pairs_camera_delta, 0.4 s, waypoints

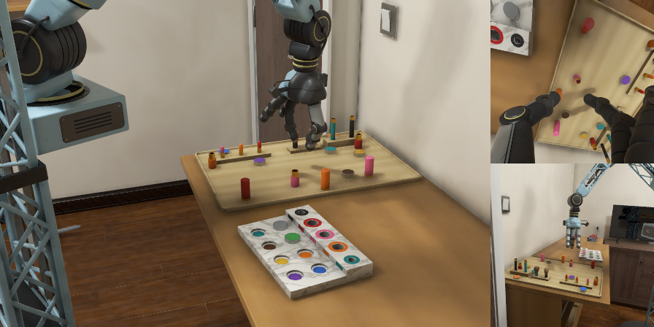R 140 -66 1464, 0 89 46, -53 -39 75, 43, tips 0 -35 176, 30 124 157, 0 32 178, -30 125 157. Camera 690, -4 -91 -41

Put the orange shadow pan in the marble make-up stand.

position x=+48 y=-59 z=+119 rotation rx=-1.8 ry=-23.7 rz=-12.0 grip=+1 thumb thumb_x=+0 thumb_y=-1 thumb_z=+1 index index_x=+0 index_y=+0 index_z=+0 middle middle_x=+0 middle_y=+0 middle_z=+0 ring ring_x=+0 ring_y=+0 ring_z=+0
